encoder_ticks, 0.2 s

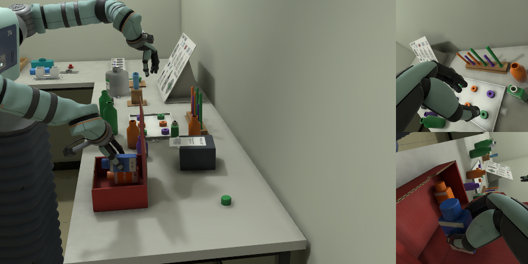R joints 57 83 -75 99 146 -38 -102, 484 -298 887, 46 8 -88, -13 99 3, 23, tips 13 21 104, 18 56 105, 3 57 105. L joints 97 37 -77 90 131 -150 -163, 531 106 1045, 5 -1 -100, -40 -92 -1, 37, tips 13 -14 105, 18 -64 105, 3 -64 105. Torso joints 262. Base. Camera 689 -1424 1383, 0 94 -34, 100 0 0
2699,2989,1198,3180,3711,1612,893,23,13,21,104,18,56,105,3,57,105,3157,2464,1173,3069,3540,338,196,37,13,-14,105,18,-64,105,3,-64,105,262,0,0,2048

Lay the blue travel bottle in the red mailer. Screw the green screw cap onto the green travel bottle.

2675,2971,1223,3141,3732,1592,839,8,15,42,98,17,41,101,4,51,103,3156,2466,1173,3070,3539,338,196,37,14,-13,105,18,-64,105,3,-64,105,262,0,0,2048
